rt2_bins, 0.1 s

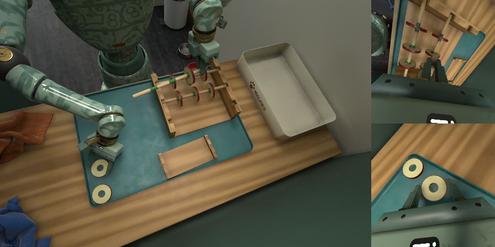R 699 -190 826, 50 -49 -71, -71 -71 -1, 61. L 502 252 988, 26 4 -97, 95 16 26, 10. Base. Camera 843 -2 1527, -28 22 -93, 34 93 12

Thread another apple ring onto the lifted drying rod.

0 126 129 132 141 128 130 116 128 128 128 128 128 128 254 128 128 128
